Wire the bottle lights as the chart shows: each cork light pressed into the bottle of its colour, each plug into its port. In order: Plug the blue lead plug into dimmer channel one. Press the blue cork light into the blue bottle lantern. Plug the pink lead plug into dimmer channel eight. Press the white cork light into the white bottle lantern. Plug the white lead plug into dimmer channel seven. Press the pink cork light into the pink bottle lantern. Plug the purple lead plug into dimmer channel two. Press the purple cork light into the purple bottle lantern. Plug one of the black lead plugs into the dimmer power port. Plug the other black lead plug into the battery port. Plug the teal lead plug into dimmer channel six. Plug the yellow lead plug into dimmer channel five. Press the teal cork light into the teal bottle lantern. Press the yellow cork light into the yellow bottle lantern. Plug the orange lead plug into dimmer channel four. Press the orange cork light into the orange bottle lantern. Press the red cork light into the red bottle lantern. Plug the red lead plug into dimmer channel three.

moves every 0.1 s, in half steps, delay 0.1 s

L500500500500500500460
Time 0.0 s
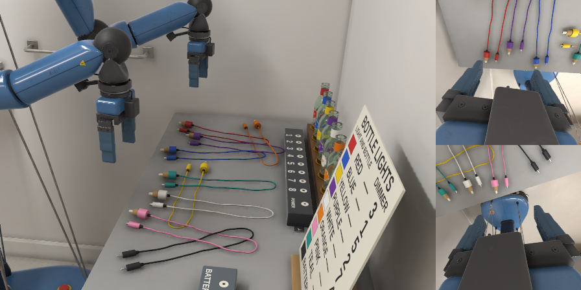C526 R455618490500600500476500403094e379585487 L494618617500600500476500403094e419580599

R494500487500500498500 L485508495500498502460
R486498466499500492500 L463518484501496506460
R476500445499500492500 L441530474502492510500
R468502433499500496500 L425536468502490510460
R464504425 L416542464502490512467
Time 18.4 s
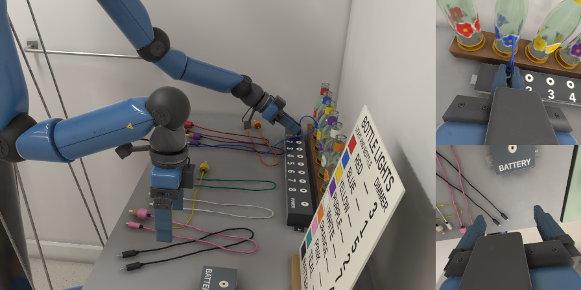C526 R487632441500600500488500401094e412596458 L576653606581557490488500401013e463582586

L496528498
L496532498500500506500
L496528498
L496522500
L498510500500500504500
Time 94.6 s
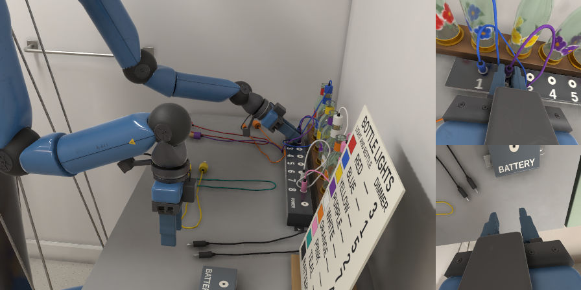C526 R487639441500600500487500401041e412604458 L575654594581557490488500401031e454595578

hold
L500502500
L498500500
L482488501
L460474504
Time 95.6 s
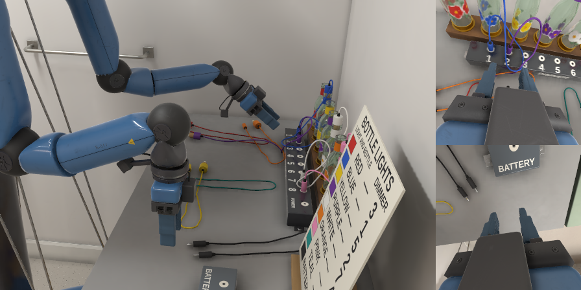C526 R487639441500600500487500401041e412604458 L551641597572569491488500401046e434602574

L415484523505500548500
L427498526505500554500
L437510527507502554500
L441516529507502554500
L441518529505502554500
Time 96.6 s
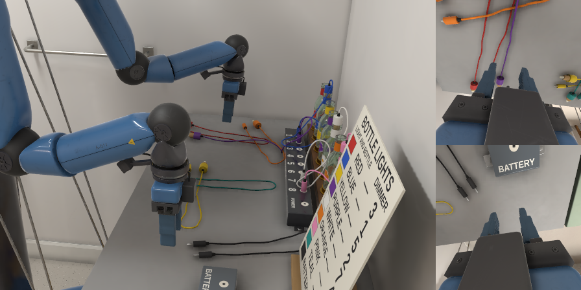C526 R487639441500600500487500401041e412604458 L515648612483598502487500401046e451596581

L453520523506502542500
L465516516504502532500
L477510511503500522500
L488504507503500512500
hold
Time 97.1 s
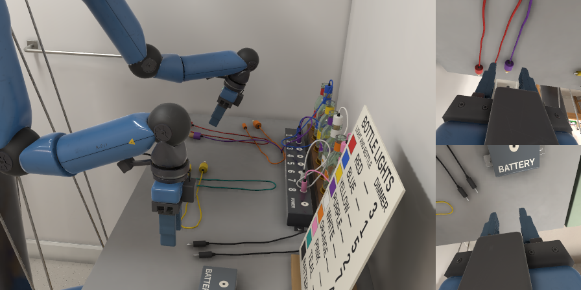C526 R487639441500600500487500401041e412604458 L507652616458590506486500401046e458593583

hold
L484512501500500502487
L468524500500500504500
L458536498500500506500
L456542498502500508500
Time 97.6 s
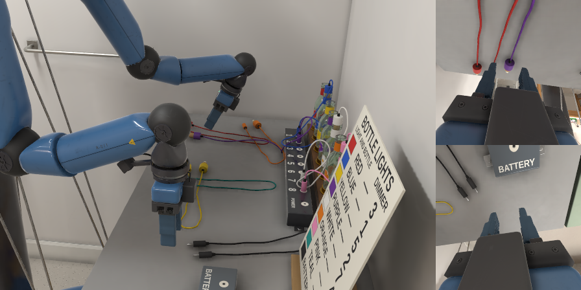C526 R487639441500600500487500401041e412604458 L501657616455589506486500401046e454595582

L464544500502500508500
L474542501
L488530501500502502500
L496518500
L500508500500500500500
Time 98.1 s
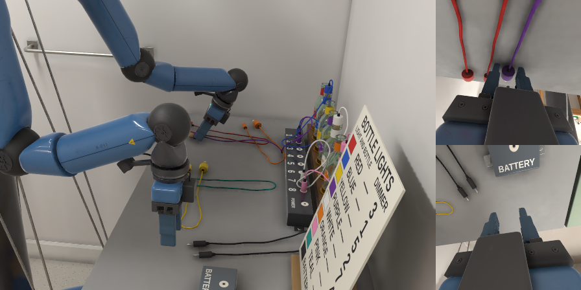C526 R487639441500600500487500401041e412604458 L495666616451587508485500401033e452595582

hold
hold
L500500500500500500467
hold
hold
hold
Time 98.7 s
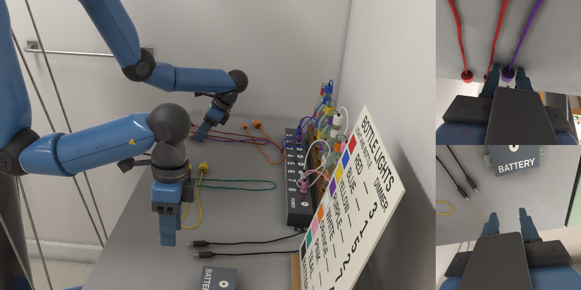C526 R487639441500600500487500401041e412604458 L495666616451587507485500401024e453595582

hold
hold
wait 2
L506474498500500496500
L514444493499498490500
L524426491501500474500
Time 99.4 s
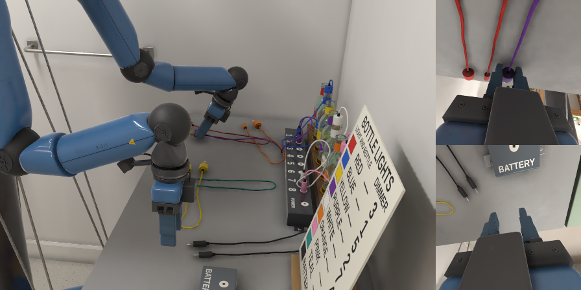C526 R487639441500600500487500401041e412604458 L497660616454589507486500401023e450596581

L527416489502502462500
L533414484502500456500
L539418480500500456500
L547428473496500462500
L554436467492498468500
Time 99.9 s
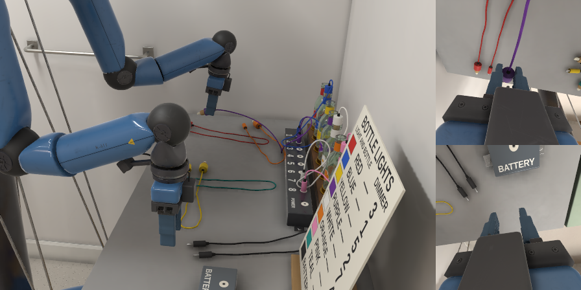C526 R487639441500600500487500401041e412604458 L507638611491599507487506401023e441600577

L562444461491498474500
L570450454491500478500
L575456450491500482500
L577458446491500484500
L579460446495500488500
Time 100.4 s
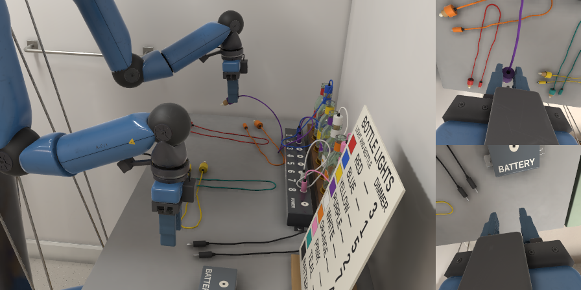C526 R487639441500600500487500401041e412604458 L526625598511599499488500401023e449597577

L579460446497500490500
L581460446497500484500
L583458445497500476500
L583458445496500468500
L583458447496500464500
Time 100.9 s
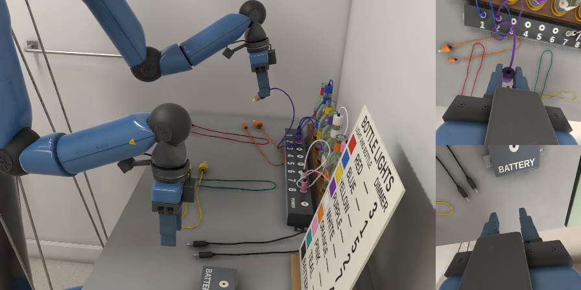C526 R487639441500600500487500401041e412604458 L549614582528596497488500401023e461592574

L583458447496500464500
L587460447496500466500
L592468453496500466500
L594478459496500468500
L590492469496500472500
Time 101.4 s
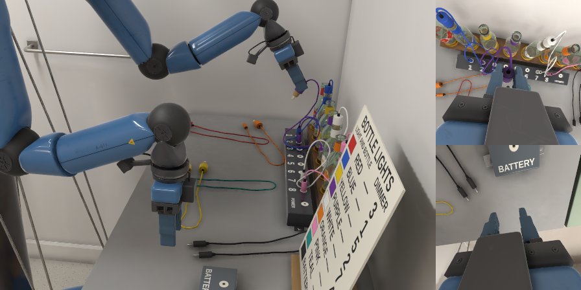C526 R487639441500600500487500401041e412604458 L574605568556583493488500401023e468588569

L585504479499500478500
L567510488499500484500
L550510495499500488500
L526508501
L508504502
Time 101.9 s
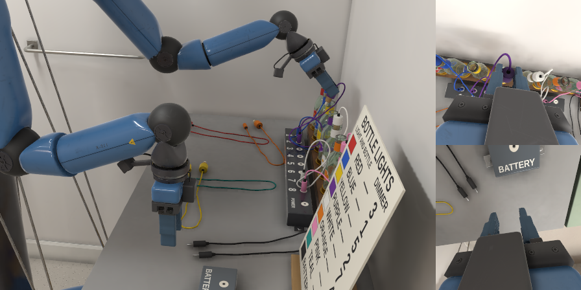C526 R487639441500600500487500401041e412604458 L590607565566574492488500401023e474584568

hold
hold
hold
hold
L502502500497500488500
L504504500497500476500
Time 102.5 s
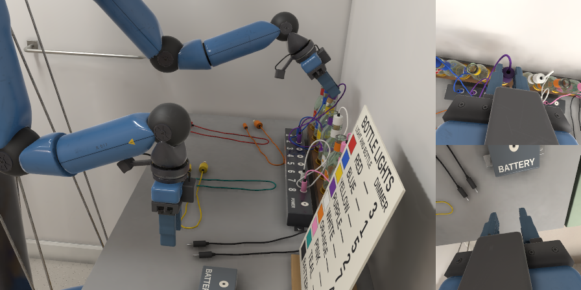C526 R487639441500600500487500401041e412604458 L591607565568573492488500401023e473585568

L504504500496500470500
L504502500496500466500
L502502500496500468500
L502502502497500474500
L502508502499500484500
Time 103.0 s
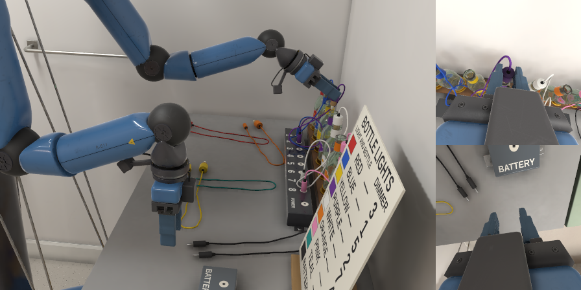C526 R487639441500600500487500401041e412604458 L592608565585552490488500401023e463592569

L502516500
L500516498
L498514498
L498514500
L498514500
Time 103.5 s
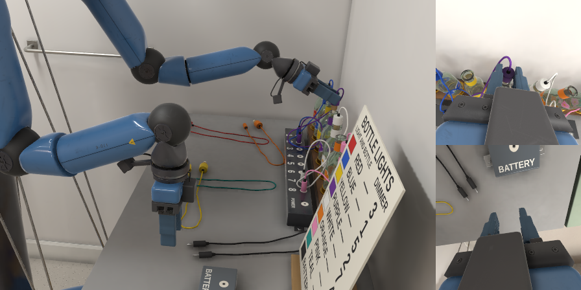C526 R487639441500600500487500401041e412604458 L592612565587548490488500401023e461592568

L498514500500500502500
L498516500
L498516500
L500510500
hold
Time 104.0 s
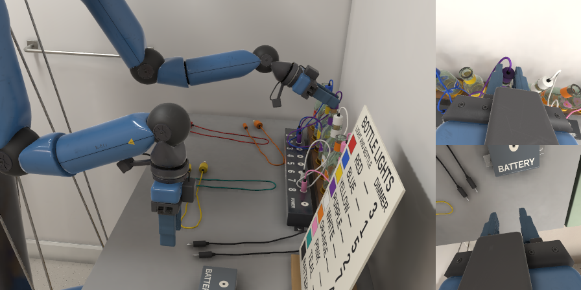C526 R487639441500600500487500401041e412604458 L592614565587548490488500401023e461593568

hold
L498516500500500504500
L496524500
L496532500
L494538500500500506500
L494538500
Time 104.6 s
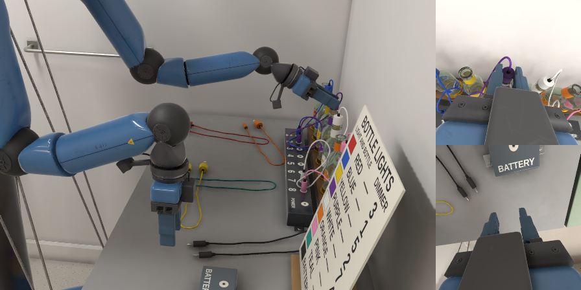C526 R486639441500600500487500401041e412604458 L592615565588546490489501401023e461593568

L496538500
L498524500
L498516500
L500506500500500504500
L502494500500500500500
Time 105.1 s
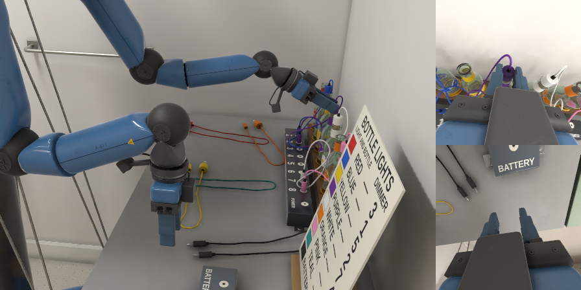C526 R487639441500600500487500401041e412604458 L592617565587548490489500401023e461593568

L502492500
L502490500
hold
hold
L498498500500500500500
hold
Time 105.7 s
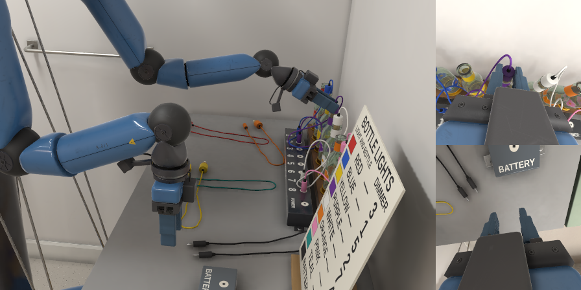C526 R487639441500600500487500401041e412604458 L592617565587549490488500401023e461593568

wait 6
R498500500500500500493 L498498500500500500518
L494496500
R500498500 L472488504500500498500
L444480507500500500500
L412480509501500510500
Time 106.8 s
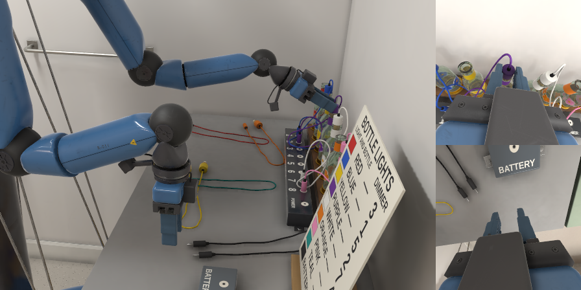C526 R488640441500600500487500401034e412604458 L587615565587549490488500401034e456595569

L394490510501500518500
L396504510503500526500
L404516509504500534500
L410526505504502538500
L412534501504502538500
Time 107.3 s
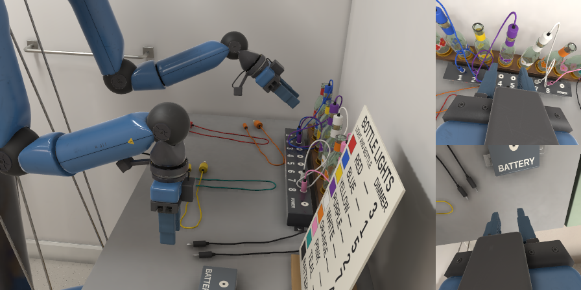C526 R487639441500600500487500401034e412604458 L560616568572569491488500401041e441601569

L410536499504500536500
L408536497504500536500
L410536495504500538500
L411538493504500538500
L414540495504500538500
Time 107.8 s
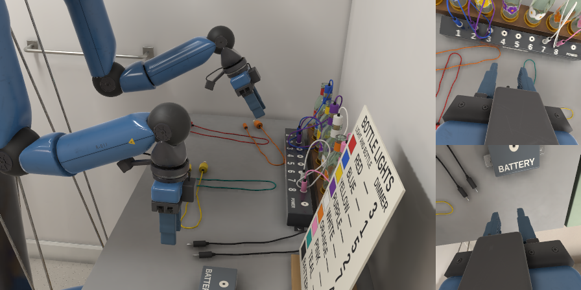C526 R487639441500600500487500401034e412604458 L535626567546589494488500401041e434602568

L412540495504500538500
L412536495504500538500
L412534495504502536500
L418532494504502534500
L424530496504500532500
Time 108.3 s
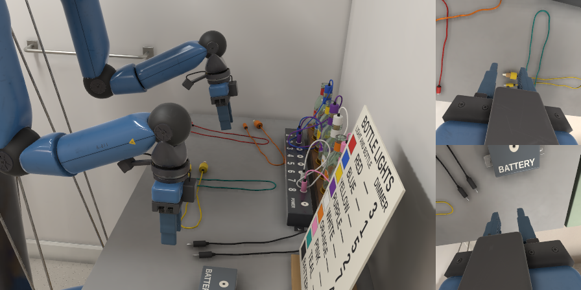C526 R487639441500600500487500401034e412604458 L512636566515599498487500401041e428603567

L440524497503500526500
L458516498503500518500
L476508497501500510500
L490502499500500504500
L498500500
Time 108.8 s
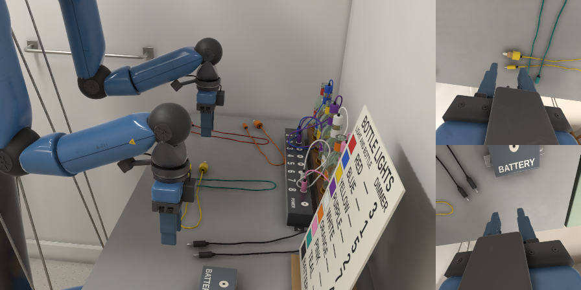C526 R487639441500600500487500401034e412604458 L502639565500600500488500401041e425604567

hold
B500501500
B500507500
B499518500
B499530500
B499540500
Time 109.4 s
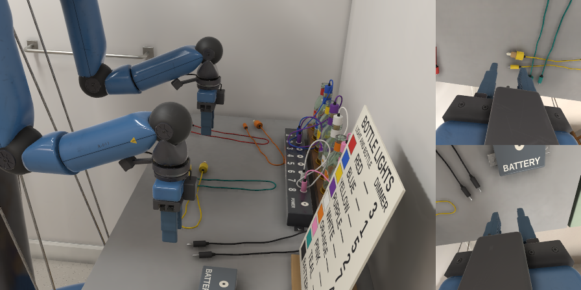C526 R487640447500600501487501401034e413604466 L503639571500600501488501401041e426604574

B499547500
R500498506498500500500 B499549500
B499546500
B499540500
B499531500
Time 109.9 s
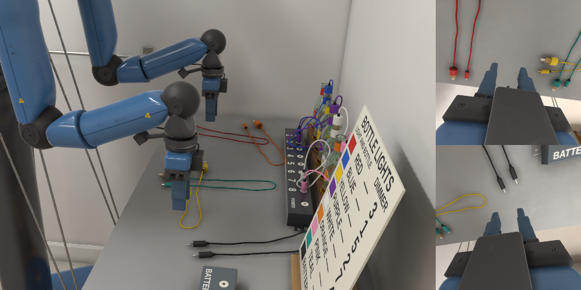C526 R490639474500600499487499401034e415604491 L506640598500600500488500401041e429604599

B499519500
B499507500
hold
hold
hold
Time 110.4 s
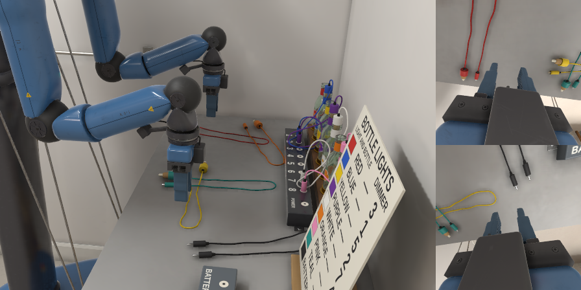C526 R490639478500600500487500401034e416604496 L506639602500600500488500401041e429604604

hold
hold
hold
hold
hold
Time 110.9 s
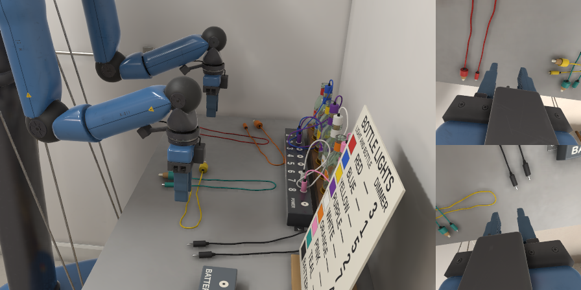C526 R490639479500600500487500401034e416604496 L506639603500600500488500401041e429604604

R524506493500492502500
R548514489500486508500
R556520491501484516500
R554522491501484520500
R544520490499486520500
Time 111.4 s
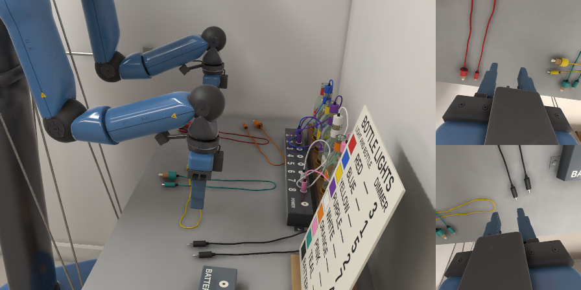C526 R501644476489599500499500400034e431601492 L506639603500600500488500401041e429604604

R532518490497490518500
R526516491495490518500
R524516491495490520500
R522518493495492524500
R520518495497492526500
